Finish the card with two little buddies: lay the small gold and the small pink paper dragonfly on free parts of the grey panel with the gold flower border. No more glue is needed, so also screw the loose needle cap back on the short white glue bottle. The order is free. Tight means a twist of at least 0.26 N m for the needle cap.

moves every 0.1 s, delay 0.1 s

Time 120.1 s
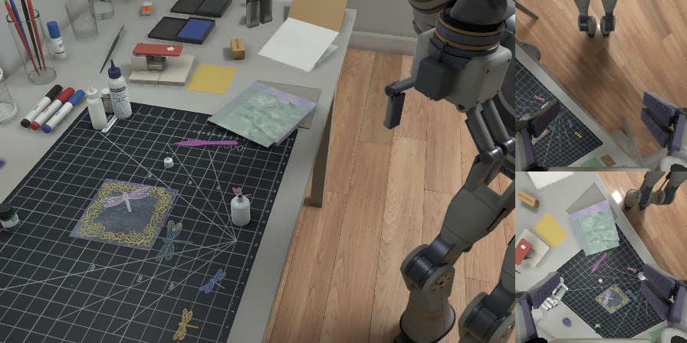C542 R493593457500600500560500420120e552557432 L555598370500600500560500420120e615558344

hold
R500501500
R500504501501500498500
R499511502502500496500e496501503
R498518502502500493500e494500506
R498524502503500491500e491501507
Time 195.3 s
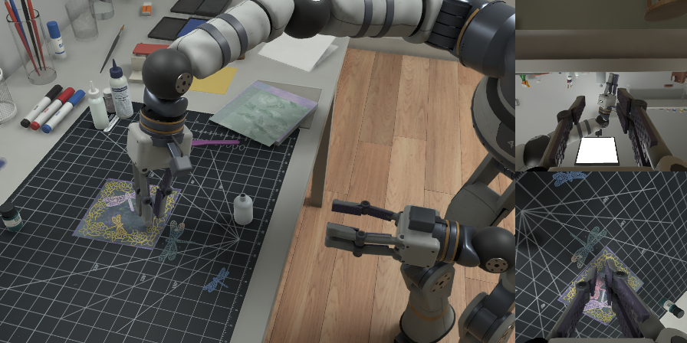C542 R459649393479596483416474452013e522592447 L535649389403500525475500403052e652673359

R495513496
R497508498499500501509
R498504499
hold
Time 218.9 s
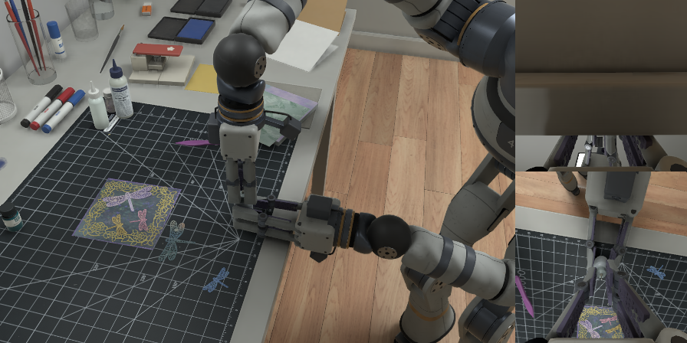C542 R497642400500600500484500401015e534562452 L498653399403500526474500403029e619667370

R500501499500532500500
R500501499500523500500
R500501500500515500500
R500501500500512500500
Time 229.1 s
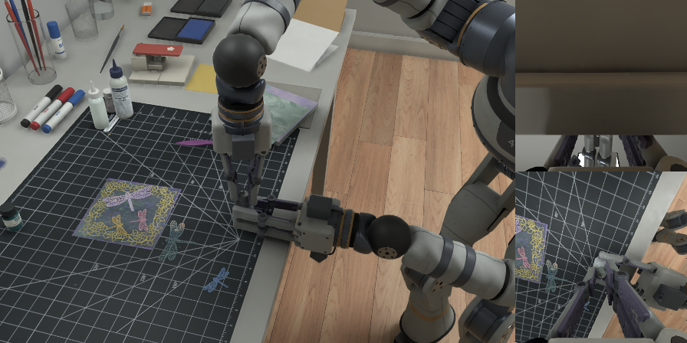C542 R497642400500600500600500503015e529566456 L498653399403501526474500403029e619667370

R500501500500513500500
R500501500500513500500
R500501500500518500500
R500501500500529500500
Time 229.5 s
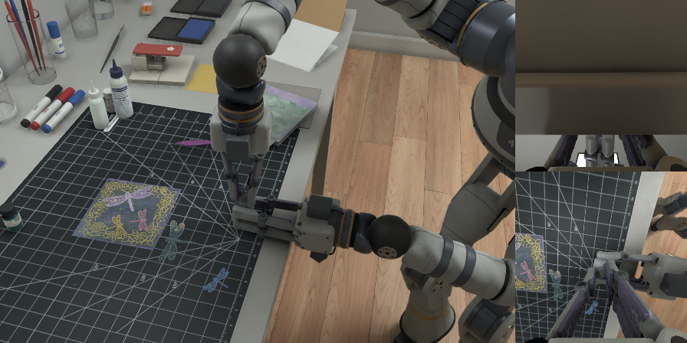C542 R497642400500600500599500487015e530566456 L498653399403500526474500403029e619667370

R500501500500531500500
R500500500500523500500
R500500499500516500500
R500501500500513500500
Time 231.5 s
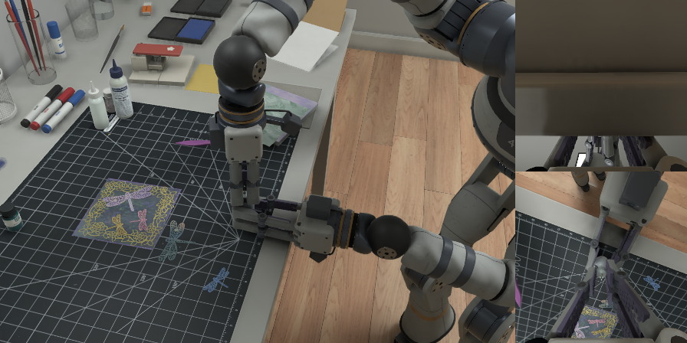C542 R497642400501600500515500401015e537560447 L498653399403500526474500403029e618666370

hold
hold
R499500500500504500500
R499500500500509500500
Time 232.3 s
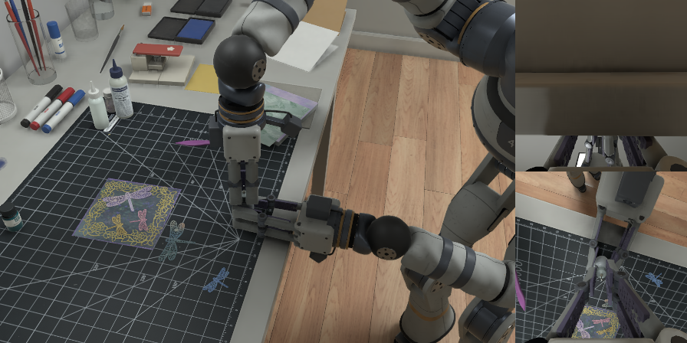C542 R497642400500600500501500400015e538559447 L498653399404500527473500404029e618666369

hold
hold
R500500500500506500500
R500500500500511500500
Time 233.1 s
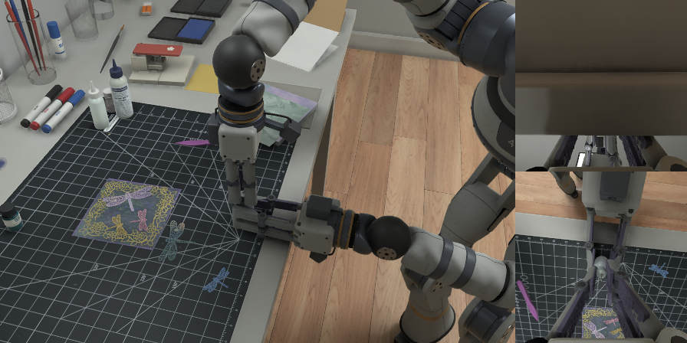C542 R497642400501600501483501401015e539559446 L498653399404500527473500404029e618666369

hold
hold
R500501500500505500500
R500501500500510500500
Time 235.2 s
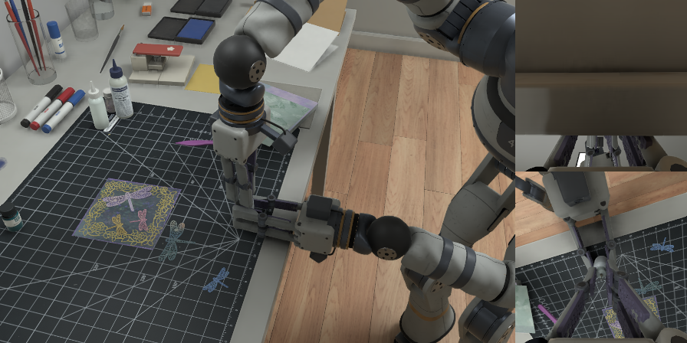C542 R497642400501600501447501415015e542558442 L498653399404500527473500404029e619666369

hold
R499502500
R499504500
R499504500500505500500
R500505500500509500500
R499505500500510500500
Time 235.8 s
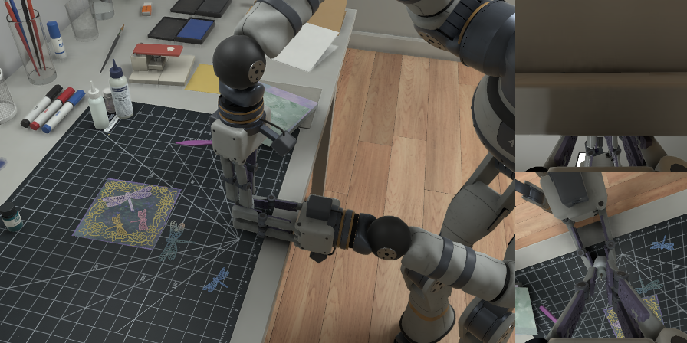C542 R497642400501600501442501418015e542558442 L498653399404500527473500404029e618666369

R499504500500510500500
R499504500500510500500
R499505500500510501500
R499505501500508501500
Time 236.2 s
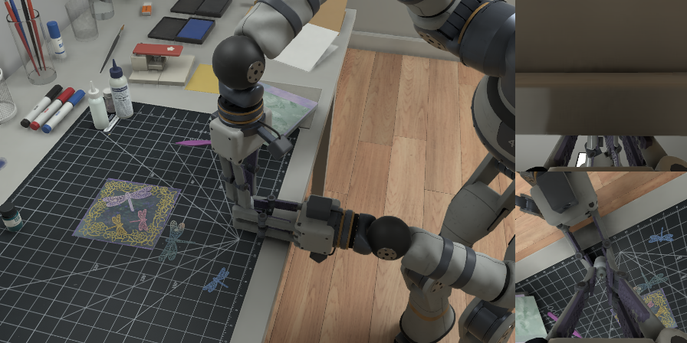C542 R497642400501600501432501426015e543558441 L498653399404500527473500404029e618666369

R499504501500506500500
R499504501500505500500
R499505500500504501500
R499505500500503501500
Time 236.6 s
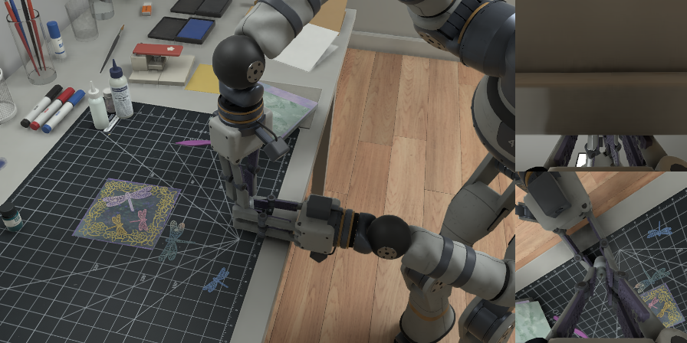C542 R497642400501600501427501431015e543558440 L498653399404500526474500404029e619666369

R499505500500504500500
R499504500500506500500
R499505500500508500500
hold
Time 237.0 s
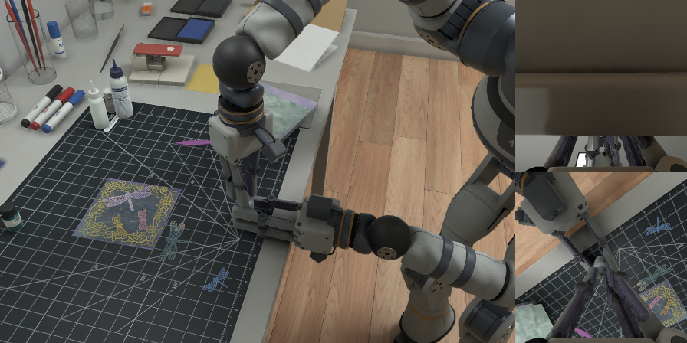C542 R497642400501600501423501436015e544558440 L498653399404500526474500404029e619666369

hold
R499505500500501501500
hold
hold
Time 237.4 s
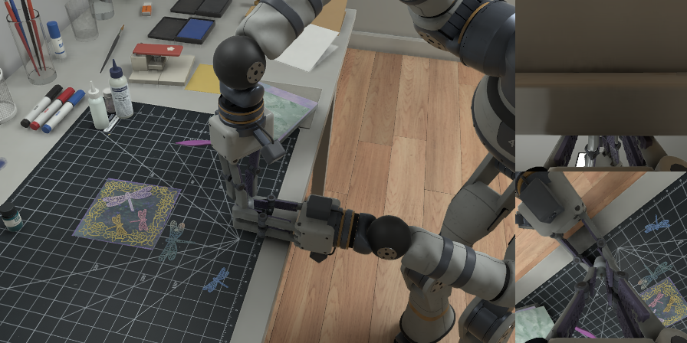C542 R497642400500600501421501439015e544558439 L498653399404500527473500404029e619666369

R500503501 L500500500500500500490
R500502501
hold
hold
hold
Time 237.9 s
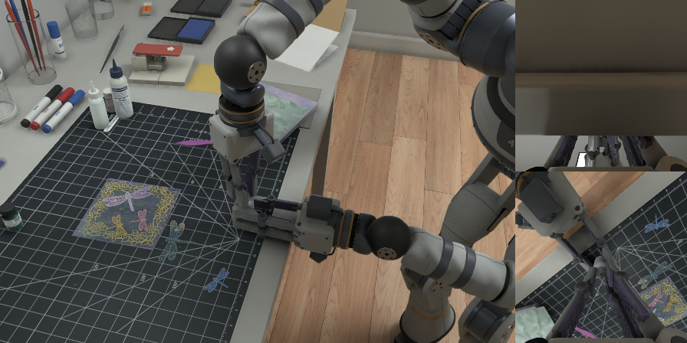C542 R497642400500600501421501439015e544557440 L498653399404500527473500404029e619666369

R501502500500501500500
R501502500500505500500
R500502500500510500500
R500502501500513500500
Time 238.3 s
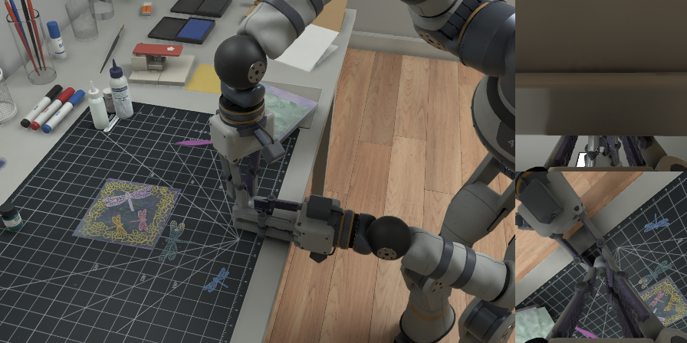C542 R497642400500600501418501442015e545557439 L498653399404500527473500404028e619666369

R500502501500513500500 L500500500500499500500
R500502501500513500500
R500502500500513500500
R500502500500510500500
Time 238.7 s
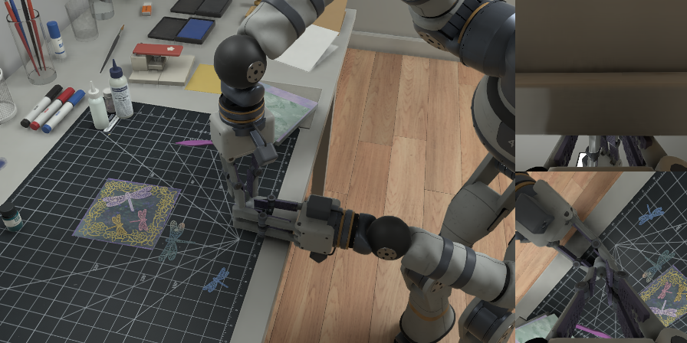C542 R497642400500600500410501457015e546557438 L498653399404500527473500404028e618666369

R500502500500507500500
R500502501500506500500
R500502501500505500500
R500502501501505500500
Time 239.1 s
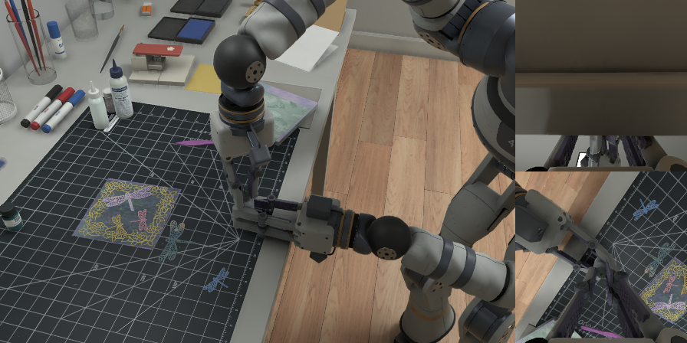C542 R497642400501600500406501465015e546557437 L498653399404500527473500404028e618666369

R500503500501505500500 L500500499
hold
hold
R500503501500523500500
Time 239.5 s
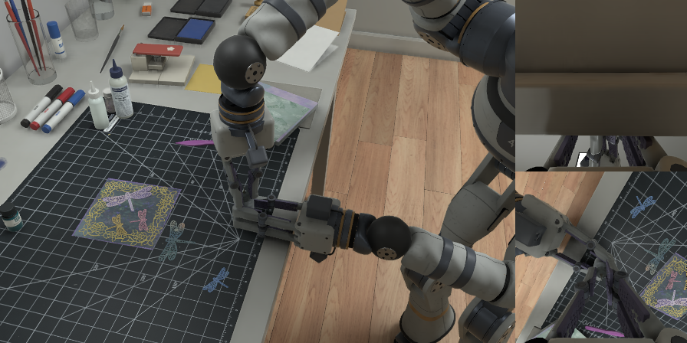C542 R497642400501600501405501470015e546557437 L498653399404500527473500404028e619666369

R500503501500545500500
R500503501501555500500
R500503501501554500500
R500503501501546500500
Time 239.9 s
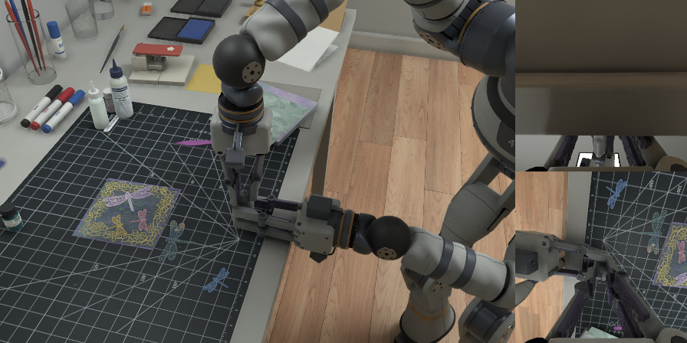C542 R497642400501600500402501520016e549558433 L498653399404500527473500404028e618666369

R501502501501536500500
R500502501501525500500e503502495
R501502501501515500500
R501502501501509500500
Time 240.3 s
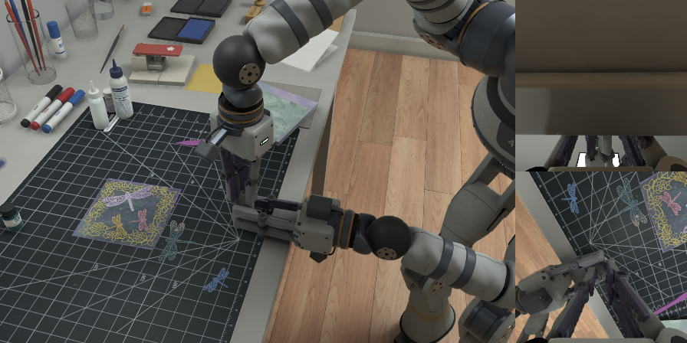C542 R497642400501600500425501567016e552559429 L499653399404500527473500404028e619666369

hold
hold
R500501501500501499519 L500500499500500500523
hold
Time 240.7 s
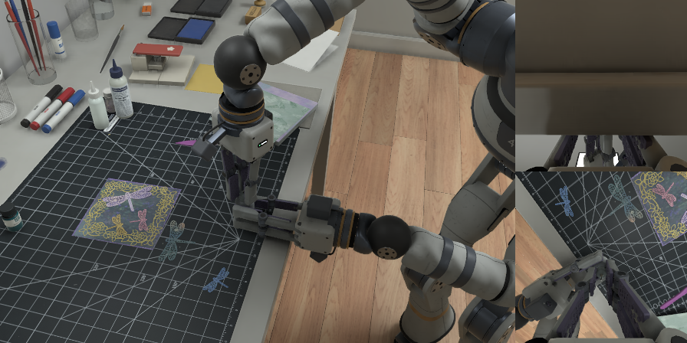C542 R497642400501600500431500572015e552559429 L499653399404500527473500404028e619666369

hold
L500500499500499500500
R500500500
hold
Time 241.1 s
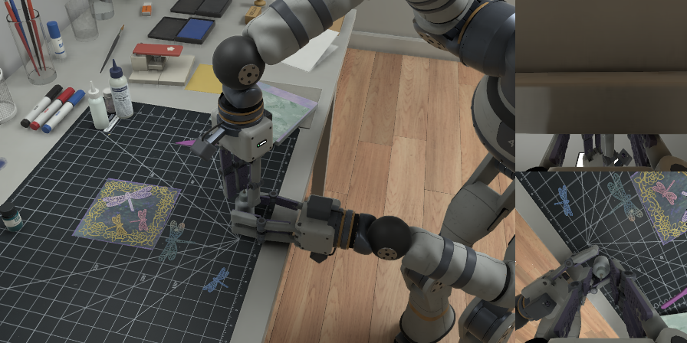C542 R497642400501600500432501573035e552559429 L499653399404500526474500404052e619666369

hold
hold
R500491500 L510500498
R500482500 L520499495
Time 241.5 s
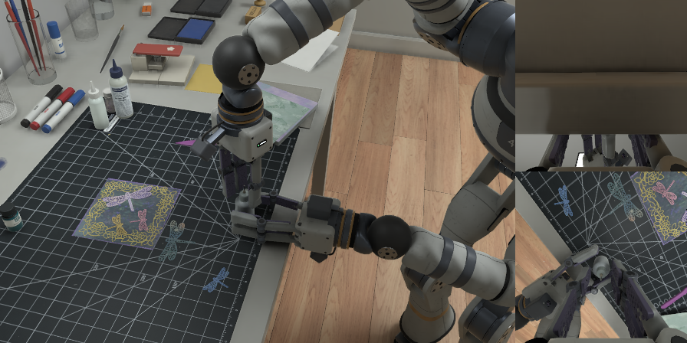C542 R497641400501600500432501573034e552559429 L500653398403500526474500403052e620667369

R500474500 L528498493
R500471501 L530497492
R499469507 L533496491
R499471515 L534494491
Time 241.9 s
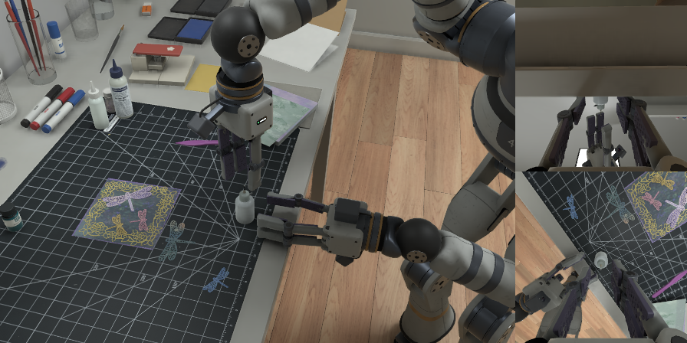C542 R497629401501600500432501573034e555555431 L512652395403500526474500403052e631671367

R499475523 L531494493
R499480528501500500500e513491501 L523495494
R499484525e515498492 L513497496
R499489516e511502490
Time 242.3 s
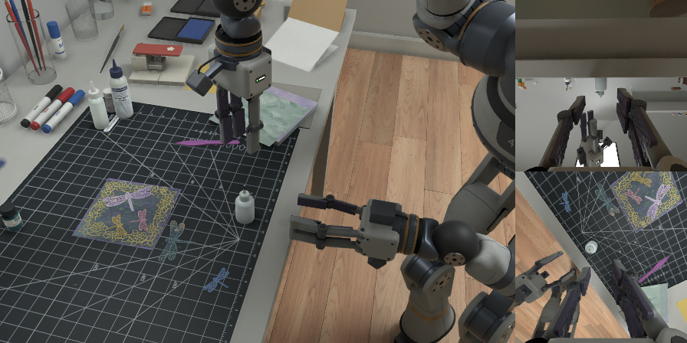C542 R497620411501600500432500573034e559551433 L523649392403500526474500403052e640673364

R499495508e505502494
R500498503e502501497
R500500500500500500500
R500501500
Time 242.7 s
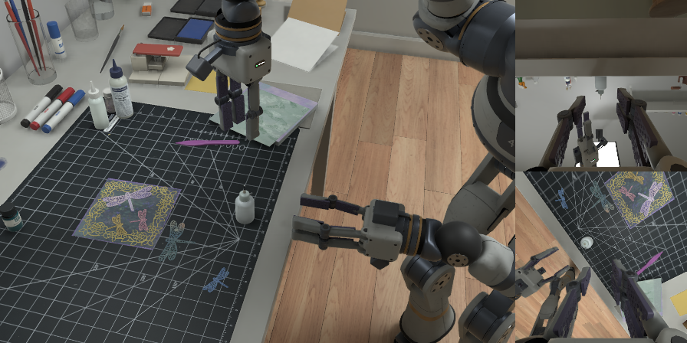C542 R496618413501600500432500573034e560551431 L523650392403500526474500403052e640673364

hold
hold
hold
hold
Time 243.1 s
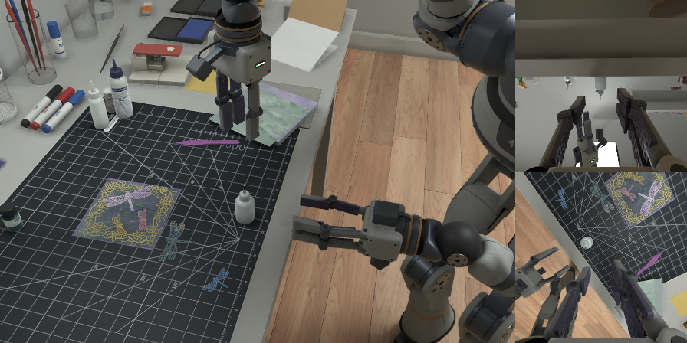C542 R496619413501600500432500573034e560551432 L522650392403500526474500403052e640673364

hold
hold
hold
hold
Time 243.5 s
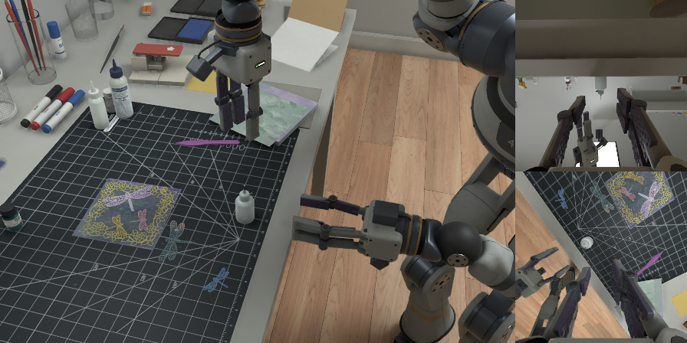C542 R496619413501600500432500573034e560551431 L522650392403500526474500403052e640673364

hold
hold
hold
hold
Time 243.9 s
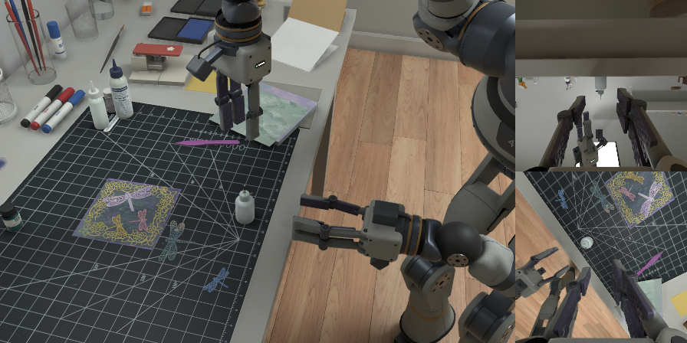C542 R496619413501600500432500573034e560551431 L522650392403500526474500403052e640673364

done
